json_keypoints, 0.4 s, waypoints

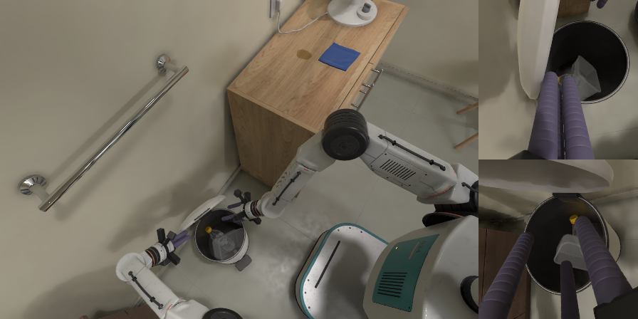R 658 105 462, 60 44 -66, 59 -81 0, 59. L 749 281 511, -7 -69 -72, -100 1 10, 9. Camera 423 212 1498, 31 -31 -90, -81 -58 -8
{"right": {"points": [585.6, 51.9, 542.0, 634.6, 136.5, 462.1, 681.2, 73.1, 462.3]}, "left": {"points": [758.1, 363.2, 598.0, 734.8, 280.9, 512.5, 763.5, 280.8, 509.8]}}

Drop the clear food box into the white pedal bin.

{"right": {"points": [593.1, -20.6, 669.5, 641.1, 63.5, 588.4, 687.8, 0.1, 588.6]}, "left": {"points": [757.9, 363.0, 598.3, 739.1, 280.9, 512.3, 759.0, 280.7, 510.4]}}
